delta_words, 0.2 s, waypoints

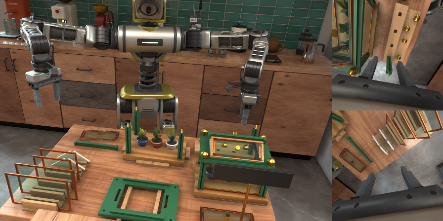R -415 453 920, 0 100 0, -53 0 -85, 66. L 340 527 984, -1 100 0, 14 0 99, 48. Base. Camera 735, 2 46 89, 100 -5 0

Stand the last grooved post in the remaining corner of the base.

L right 43 down 6 away 9 tipaway 0 B500500500
